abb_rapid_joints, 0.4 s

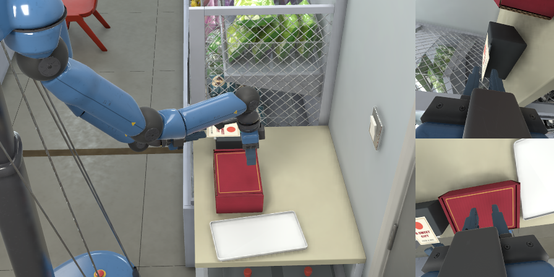R joints -17 32 59 -2 -87 26, 618 -56 150, 9 -2 -100, -16 -99 0, 30. L joints -13 -6 55 -150 -41 68, 512 191 76, 99 11 -5, -5 -1 -100, 24. Torso joints 845. Base. Camera 212 -1414 1407, 15 75 -64, 98 -20 -1
T_ROB_R: MoveAbsJ [-17.5,32.4,58.9,-2.3,-86.8,26.5], vmax, fine, tool0;
T_ROB_R: g_MoveTo 30.0;
T_ROB_L: MoveAbsJ [-13.0,-5.8,55.0,-150.4,-41.5,68.2], vmax, fine, tool0;
T_ROB_L: g_MoveTo 23.7;
Set_torso [845.0];
Set_base [0.0,0.0,0.0];

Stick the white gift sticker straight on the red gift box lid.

T_ROB_R: MoveAbsJ [-17.5,32.2,59.1,-2.4,-86.9,26.5], vmax, fine, tool0;
T_ROB_L: MoveAbsJ [-12.9,-3.1,52.1,-150.6,-41.6,68.4], vmax, fine, tool0;
Set_base [0.1,0.0,0.0];
